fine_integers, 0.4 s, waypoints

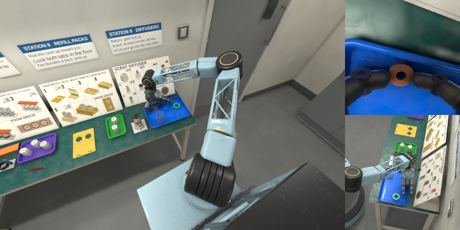R 709 -74 9, 0 -4 -100, 14 -99 4, 28, tips 0 -29 158, 30 121 161, 0 22 159, -30 123 159. Camera 6 166 844, 54 -30 -79, -49 -87 0
70893,-7426,921,30918,2227,-62,2822,0,-2903,15759,3034,12051,16081,0,2249,15934,-3034,12295,15864

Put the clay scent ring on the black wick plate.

70793,-7303,2242,30918,2229,-64,1234,0,-2509,15694,3034,10759,16948,0,1771,15816,-3034,10985,16867
